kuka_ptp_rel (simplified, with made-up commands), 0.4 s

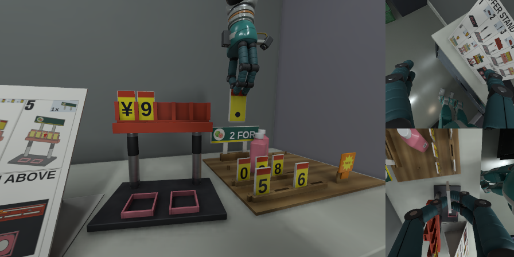R joints 147 2 112 116 52 86 -46, 321 -386 291, -2 1 -100, -82 57 2, 0, tips 0 -10 145, 12 7 146, -12 8 146. L joints 107 102 -52 122 -75 95 -19, 390 323 376, 50 1 -86, 31 -94 17, 126, tips 0 75 145, 12 -74 147, -12 -74 147. Torso joints 472. Base. Head -46 6. Camera 172 -66 227, 69 -71 -11, -72 -70 0

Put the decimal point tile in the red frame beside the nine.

R: PTP_REL {A1 3.49, A2 -9.06, A3 2.11, A4 -11.73, A5 1.73, A6 12.94, A7 19.91}
R: GRIP(0.0)
L: PTP_REL {A1 0.47, A2 0.05, A3 0.33, A4 -0.08, A5 0.17, A6 0.39, A7 0.06}
SET_torso({t1 -1.6})
